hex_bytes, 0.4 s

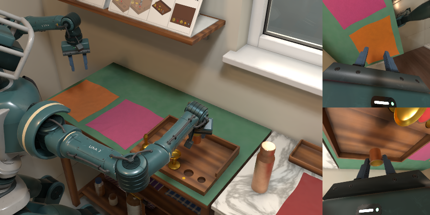R 116 871 990, 8 87 49, -99 0 15, 37. L -367 773 1328, 0 100 0, -97 0 -22, 44. Base. Camera 983, -1 60 80, 100 2 0

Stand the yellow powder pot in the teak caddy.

BE58A9674800800800C43800800800800800800988800800800
